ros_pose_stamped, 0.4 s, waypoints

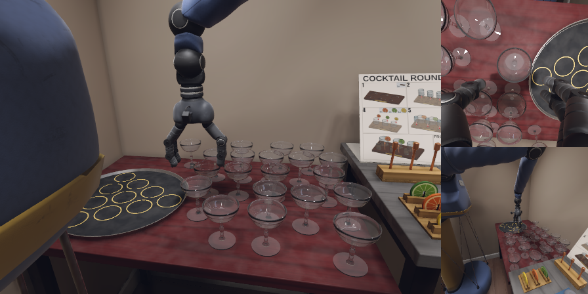R 646 -99 165, 1 -1 -100, -2 100 -1, 111, tips 0 -69 177, 15 65 178, -15 65 178. Camera -13 -315 446, 92 20 -34, 21 -98 -3
pose: {position: {x: 0.6455, y: -0.0986, z: 0.1653}, orientation: {x: -0.008, y: 1.000, z: -0.003, w: 0.004}}
gripper: {position: 0.1112}
thumb: {thumb_x: 0.0000, thumb_y: -0.0687, thumb_z: 0.1767}
index: {index_x: 0.0152, index_y: 0.0651, index_z: 0.1780}
middle: {middle_x: -0.0152, middle_y: 0.0651, middle_z: 0.1780}

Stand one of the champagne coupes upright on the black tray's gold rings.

pose: {position: {x: 0.6142, y: -0.1022, z: 0.1415}, orientation: {x: -0.009, y: 1.000, z: -0.003, w: 0.002}}
gripper: {position: 0.1028}
thumb: {thumb_x: 0.0000, thumb_y: -0.0610, thumb_z: 0.1770}
index: {index_x: 0.0152, index_y: 0.0582, index_z: 0.1780}
middle: {middle_x: -0.0152, middle_y: 0.0582, middle_z: 0.1780}
